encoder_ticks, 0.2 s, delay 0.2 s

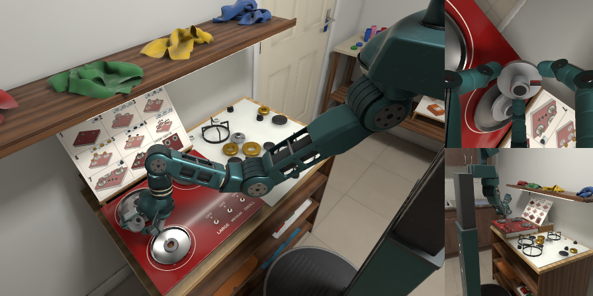R joints -48 45 74 20 -112 30, 469 481 161, 44 50 -75, 80 16 58, 50, tips 0 -32 152, 29 17 153, -30 17 152. Torso joints 662. Base. Camera -42 585 834, 55 -50 -67, -71 -70 -6
1505,2556,2893,2275,769,2395,50,0,-32,152,29,17,153,-30,17,152,662,0,0,2048

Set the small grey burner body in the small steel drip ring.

1505,2582,2842,2408,759,2766,35,0,-21,149,16,9,148,-16,10,147,662,0,0,2048
